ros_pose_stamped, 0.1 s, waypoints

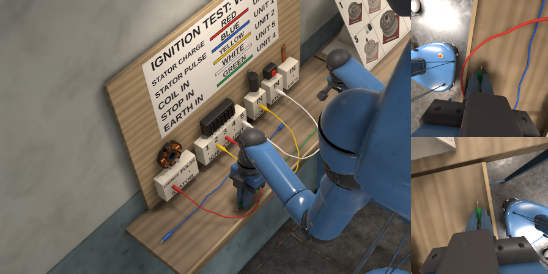R 466 -371 875, 0 -28 -96, -100 1 0, 11. L 472 147 875, 0 27 -96, 100 -1 0, 11. Base. Camera -299 869 2397, 51 -41 -75, -73 -67 -12
right_pose: {position: {x: 0.4661, y: -0.3711, z: 0.8754}, orientation: {x: 0.696, y: -0.704, z: 0.099, w: 0.101}}
right_gripper: {position: 0.0107}
left_pose: {position: {x: 0.4724, y: 0.1465, z: 0.8754}, orientation: {x: -0.704, y: -0.697, z: -0.098, w: 0.099}}
left_gripper: {position: 0.0110}
base: {forward: 0.0000, left: 0.0000, turn_left: 0.000}

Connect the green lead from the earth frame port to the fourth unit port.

right_pose: {position: {x: 0.4667, y: -0.3570, z: 0.9154}, orientation: {x: 0.699, y: -0.701, z: 0.097, w: 0.096}}
right_gripper: {position: 0.0000}
left_pose: {position: {x: 0.4718, y: 0.1324, z: 0.9154}, orientation: {x: -0.719, y: -0.679, z: -0.126, w: 0.076}}
left_gripper: {position: 0.0000}
base: {forward: 0.0004, left: 0.0000, turn_left: 0.000}
